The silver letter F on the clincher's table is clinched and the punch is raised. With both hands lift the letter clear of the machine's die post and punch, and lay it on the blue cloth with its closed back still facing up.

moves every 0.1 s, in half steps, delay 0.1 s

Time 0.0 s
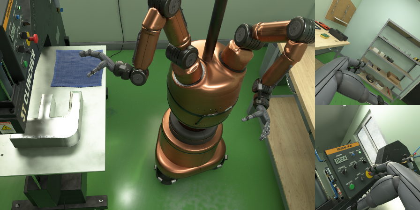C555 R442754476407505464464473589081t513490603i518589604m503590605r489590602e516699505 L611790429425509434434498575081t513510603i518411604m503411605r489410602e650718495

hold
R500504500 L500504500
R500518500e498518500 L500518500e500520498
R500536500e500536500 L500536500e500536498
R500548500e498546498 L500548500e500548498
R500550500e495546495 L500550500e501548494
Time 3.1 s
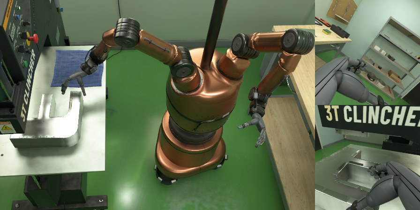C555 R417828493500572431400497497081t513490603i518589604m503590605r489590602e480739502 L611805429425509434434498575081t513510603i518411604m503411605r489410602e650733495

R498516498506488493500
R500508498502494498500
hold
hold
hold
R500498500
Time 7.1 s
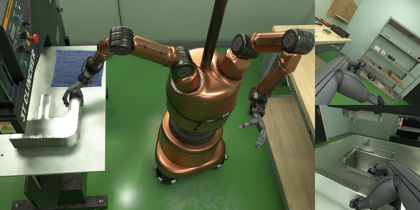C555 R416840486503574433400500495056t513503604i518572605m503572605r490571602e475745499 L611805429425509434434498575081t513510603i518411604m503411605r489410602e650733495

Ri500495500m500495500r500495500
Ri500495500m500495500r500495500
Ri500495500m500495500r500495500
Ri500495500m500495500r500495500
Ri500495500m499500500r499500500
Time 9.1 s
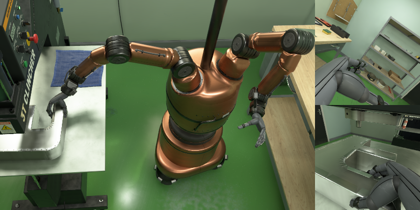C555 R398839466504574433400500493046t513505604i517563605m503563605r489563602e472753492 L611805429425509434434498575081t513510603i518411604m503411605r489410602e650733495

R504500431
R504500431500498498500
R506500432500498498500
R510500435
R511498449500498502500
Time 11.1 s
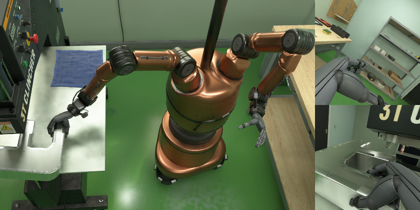C555 R404837443483571431405469492045t514505604i518564606m503563606r489563602e478753480 L611805429425509434434498575081t513510603i518411604m503411605r489410602e650733495

R500498500t494531494
R500498498499498504500
R498500498501498506500
R496500497500500508500
R497500495500500512500
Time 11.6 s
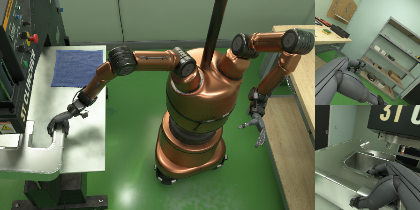C555 R403837443482570431406467491046t513505604i518563606m503563606r489563602e477754479 L611805429425509434434498575081t513510603i518411604m503411605r489410602e650733495

R501500494499500516500
R507498497498500518500
R510498500496500518500
R512498502497500516500
R512500502499500516500
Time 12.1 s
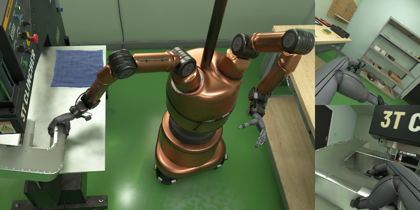C555 R404837442473566430411454492046t512505604i518563606m503563606r489563602e477756477 L611805429425509434434498575081t513510603i518411604m503411605r489410602e650734495

R510498502499500516500
R508498502499500514500
R502498500500500510500
hold
R500500500
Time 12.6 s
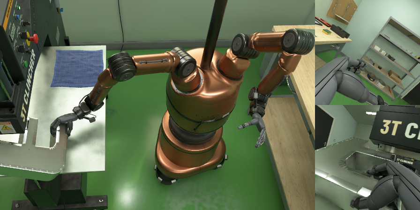C555 R406837442467563430416446492046t512505604i518563606m503563606r489563602e477758476 L611805429425509434434498575081t513510603i518411604m503411605r489410602e650733495

R500500500500500502500
hold
Rt498532494i500482495
R506498501500500500500 L496500501498502498500
R514496503500500498500 L489500504497508495500
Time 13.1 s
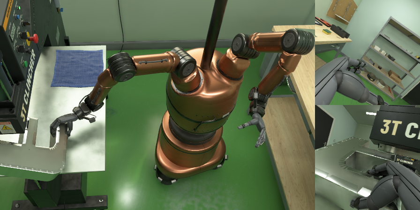C555 R406837442467563430416447492046t512505604i518563606m503563606r489563602e477758476 L611805429425509435434498575081t513510603i518411604m503411605r489410602e650734495

R522496503501500496500 L478502506496516491500
R524496503 L463506511493526482500
R526498503 L450508514488536477500
R528498504 L441510518483542474500
R528498502500500500500 L439514520479544473500
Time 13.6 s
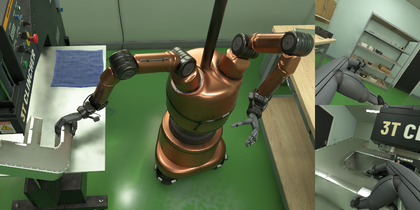C555 R412837443468564430414449492046t512505604i518563606m503563606r489563602e479755476 L602807432414517452453512588081t513510603i518411604m503411605r489410602e649735493

R526496501501500494500 L439516520475546472500
R524496501501502486500 L439518520470544475500e478522469
R522496501501506478500t499532494i499482495 L439518520468542479500e472524466
R525498499501508474500 L435520519467542481500
R529498498501510474500 L435520519465540482500
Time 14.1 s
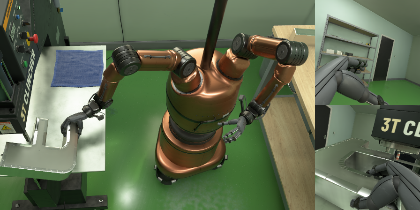C555 R419837443476569432407464496046t512505604i517563606m503563606r489563602e483748478 L582813439406531486501545589081t513510603i518411604m503411605r489410602e643742484

R533498499501514476500 L432522521460538486500
R535498497501516478500 L430522522458538487500
R538498496501516478500 L424524523455536489500
R538500496498516479500 L419526526453532488500
R537502498497518483500 L417528528453528490500e436532472
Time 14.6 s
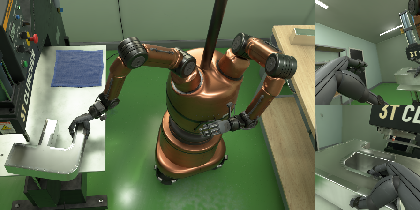C555 R429838442483574434401486510046t513505604i517563606m503563606r489563602e489739479 L562820445409541503535573559081t513510603i518411604m503411605r489410602e632751475

R537504498499518487500 L413530527451526492500e429532477
R536504495498518491500 L408532528449522491500
R536504495498518491500 L404534529448520493500
R534502495499518494500 L402534531446518493500
R534502495499518496500 L400534530446516493500
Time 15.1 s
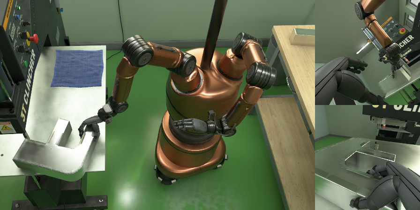C555 R439839441480574436404497527046t512505604i517563606m503563606r489563602e494736477 L537829453413549500549586510081t513510603i518411604m503411605r489410602e612760470

R534502495499520496500 L394532529444514494500
R534500495498520498500 L390530530444512496500e409526514
R534498493500520500500 L386526529444508494500
R534498493500522500500t502532494 L380522526444504494500
R532498492500522500500 L381520520444502492500
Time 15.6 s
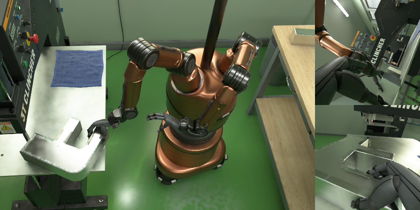C555 R447839439470574440411500545046t510505604i517562606m503563606r489564602e499735472 L507837459415550482552576461081t513510603i518411604m503411605r489410602e589767475

R530498492502522500500 L387520513445498489500
R526498491502522500500 L393518504446494485500
R524498493500520500500t503533494m500489496r500495500 L405518495449492481500
R520498494500516500500 L422516490455490480500e436504550
R515498495500514500500 L441512488463490482500
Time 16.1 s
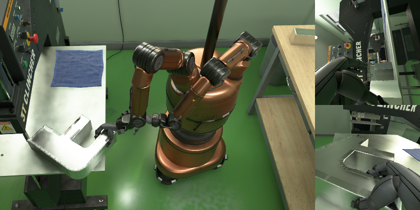C555 R454839437460574447420500560046t511505604i517562605m503563605r489564603e504735468 L480842459423547456563542435081t513510603i518411604m503411605r489410602e569770486

R513498497500510500500 L459506489472492486500
R511498498500508500500t504533495r500494499 L477502491482494490500
L489500496491496494500
hold
R500498502500502500500
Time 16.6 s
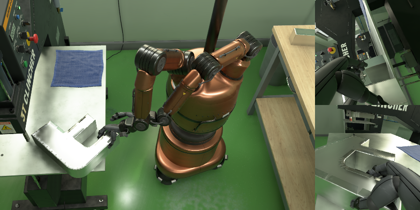C555 R456839436457574449424500565046t512504604i517562605m503563605r489563603e505736466 L473843457429545446569526432081t513510603i518411604m503411605r489410602e564770491

L502498500500500500500
hold
Rt501517499i500491498m500495499r500497500 L500500498
Rt499500500i500499500m500499500r500501500 L499500494
R502492502t500498500i500502500m500502500r500502500 L498500489
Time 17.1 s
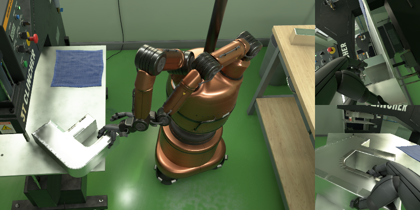C555 R456839437456574449424500565047t512503604i517563605m503563605r489564603e505736466 L473843456429545446569526432081t513510603i518411604m503411605r489410602e564770491

R505484505t500496500i500504500m500504500r500505500 L498500489
R503470513t501492500i500515500m500512500r500513500 L498502489
R496452522498498502500t501485498i500523499m500524500r500522500 L495500487
R476448528497496504500t501489498r500521499 L492502482
R453458529499496504500t500495499i500510499m501514499 L488502479
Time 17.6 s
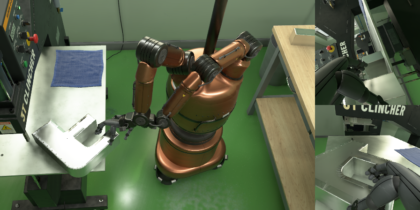C555 R454830441456573448423500564081t512489603i517585605m503584606r489584603e506729475 L472843452429545446569526432081t513510603i518411604m503411605r489410602e564774490

R435472529501496504500i500505499r501506499 L488504479
R428484532501496504500 L488502481
R428494534502496502500m500501500 L489502483
R428504534502496500500 L489500485
R431518527502496498500 L491502486
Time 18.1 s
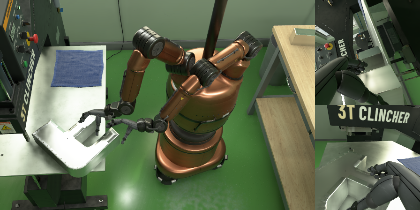C555 R436827449456573447421497561081t512489603i518589604m503590605r490591602e502728480 L468844447429545446569526432081t513510603i518411604m503411605r489410602e563779489

R439536516501496494500 L490502488
R452546504499498494500 L492502490
R471546494 L493500492
R484536488 L497500495
R492522490 L499500496
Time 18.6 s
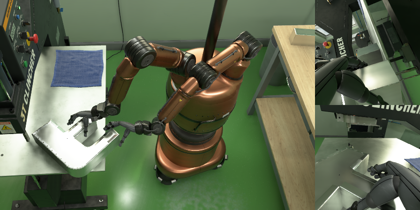C555 R424838450460574447420500560081t512489603i518589604m503590605r490591602e495738474 L466845445429545446569526432081t513510603i518411604m503411605r489410602e563783489

R497512495 L498500498
hold
L500500500
hold
hold
Rt500505501i500495501m500495500r500495500 Lt500496501i500505501m500505500r500505500
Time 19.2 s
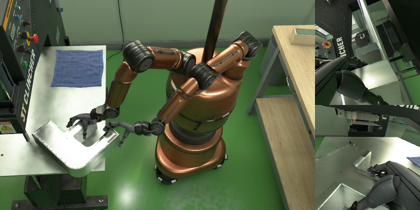C555 R424839449460574447420500560081t512489603i518589604m503590605r490591602e494739473 L466845444429545446569526432081t513510603i518411604m503411605r489410602e563784489

hold
Rt500506501i500495501m500495500r500495500 Li500506501m500505500r500505500
Rt500507500i500499499m500495500r500495500 Lt500494500i500505500m500505500r500505500
Rt500506500i500501499m500495500r500495500 Lt500494500i500505500m500505500r500505500
Rt500506500i500503498m500495500r500495500 Li500504500m500505500r500505500
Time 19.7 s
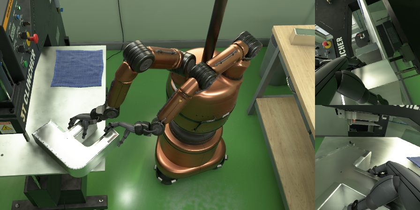C555 R424839449460574447420500560069t512499604i517579607m503582605r490582602e494739473 L466845444429545446569526432071t513503604i518420605m503418605r490418602e563784489

Rt500506500i500503498m500495500r500495500 Lt500495500i500504500m500505500r500505500
Rt500506500i500504498m500495500r500495500 Lt500494500i500504500m500505500r500505500
Rt500506500i501508498m500495500r500495500 Lt500494500i500504500m500505500r500505500
Rt500506500m500495500r500495500 Lt500495500i500504500m500505500r500505500
Rt500505500m500495500r500495500 Lt500495500i500504500m500505500r500505500
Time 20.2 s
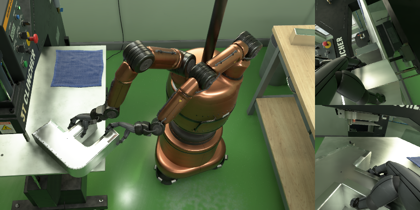C555 R424839449460574447420500560060t512507604i518584606m504575605r490575602e494739473 L466845444429545446569526432057t513495604i518426605m503426605r490425602e563784489

Rt500505500i500503499m500495500r500495500 Lt500499500i500504500m500505500r499500500
Rt500499500m500495500r500495500 Li500505500m500505500r500499500
Rt500499500m500495500r500495500 Li500505500m499500500
Rt501506500i500497501m500499500r500504500 Li500505500m500499500
Rt501520498i500491502m500497499 Lt500499500i500505500
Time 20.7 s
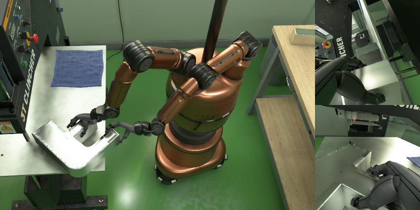C555 R424839449460574447420499560058t512507604i518586605m504569605r490569602e494739473 L466845444429545446569526432053t513496604i518432605m503428605r490424602e563784489

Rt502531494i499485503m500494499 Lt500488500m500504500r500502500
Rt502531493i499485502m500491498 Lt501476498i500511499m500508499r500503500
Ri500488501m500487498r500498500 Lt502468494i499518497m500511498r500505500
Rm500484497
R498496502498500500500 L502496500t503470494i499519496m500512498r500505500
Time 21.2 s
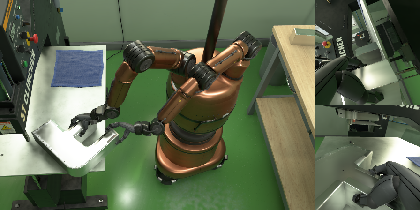C555 R424839449460574447420500560048t513513604i517575608m503573605r490573602e494739473 L466845444430545446569526432049t512492604i517432606m503428605r489425602e563784489

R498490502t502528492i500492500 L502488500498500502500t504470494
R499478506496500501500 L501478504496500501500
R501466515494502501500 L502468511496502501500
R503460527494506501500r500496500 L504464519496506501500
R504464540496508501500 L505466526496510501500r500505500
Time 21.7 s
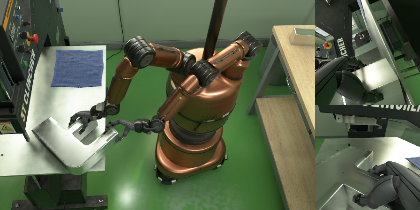C555 R424834452459572445421502561048t512513604i517574607m502573605r490573602e495734477 L466839446429543445568523430048t511492605i517433605m503430605r489426602e563777490

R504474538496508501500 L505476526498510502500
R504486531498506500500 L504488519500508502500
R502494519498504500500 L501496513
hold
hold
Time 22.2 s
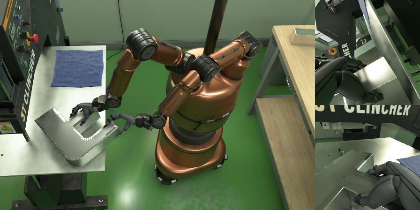C555 R425830459455571446424502565048t512513604i517574607m502573605r490573602e497731481 L467836451426542448564522426048t511492605i517433605m503430605r489427602e563773491

R502496500 Lt506470493m500510498
hold
R501496506 L501498504
R501494515498502500500 L500496510500502502500
R502492531494504501500 L499494522497506504500
R504490550489506504500 L500496537492508507500
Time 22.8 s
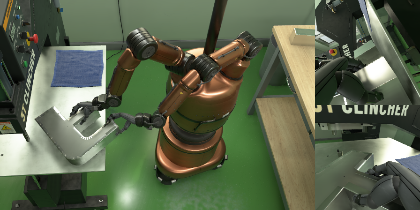C555 R425830460454571446425502566048t512513604i517574607m502573605r490573602e497731482 L467836452425542449563522425048t512492604i517433605m503430605r489428602e563773491

R505490562487508505500 L500500547490508510500
R506490569484508507500 L500502551487510512500
R507492567486508507500 L500502549490510510500
R505492564491510504500 L498498547492510507500
R501492553493508503500 L498496540497508504500
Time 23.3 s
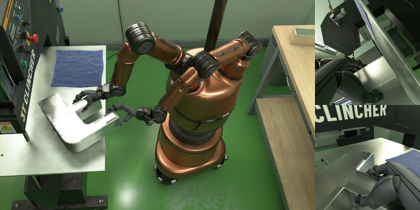C555 R426828479445561444431504572048t512513605i517574607m502573605r490573602e495729488 L466835466417530452554518418048t512492604i517433605m503430605r489428602e562770494

R500494539496506501500 L498496530500506502500
R501496523 L499498516
R502496509
L500498500502502500500
hold
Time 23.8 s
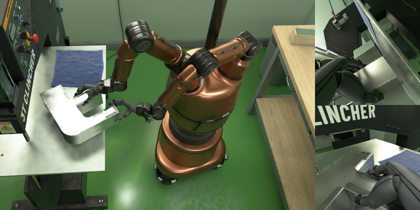C555 R426827484442560445433504574048t512513605i517574607m502573605r490573602e494729489 L465835470416530455551518416048t512492604i517433605m503430605r489428602e561769495

hold
Rt501528492m502484497
Le508504489
Le525510466
Le541516449
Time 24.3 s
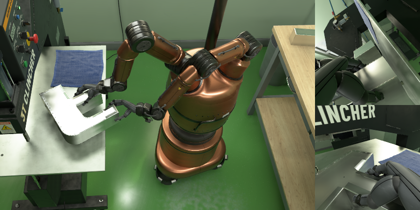C555 R426827484442560445433505575048t512513605i517574607m504573605r490573602e495729489 L465835470416530455551518416048t513492604i517433605m503430605r489428602e564769492

Le546524446
L502498498e548532447
L502498498502500502500e547538451
Le544542456
Le543550460
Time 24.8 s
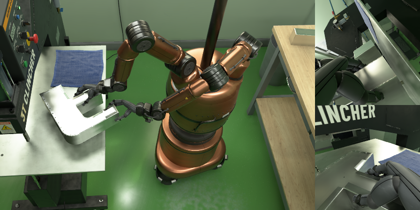C555 R426827484442560445434505575048t512513605i517574607m504573605r490573602e495729489 L466835470416530455551518416048t513492604i517433605m503430605r489428602e576777479

L500498498e542552466
Le539558471
L500500498e538564475
L502500498502498500500e537566481
Le529558488
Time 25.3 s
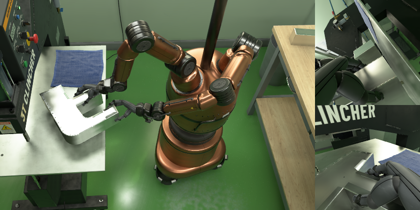C555 R426827484442560445434505575048t512512605i517574607m504573605r490572602e494729489 L465835470416530455551518416047t512492604i517433605m503430605r489428602e586793472

L502500498e520552494
Le517550497
Le510544500
Le512534500
R500494508 L502498502
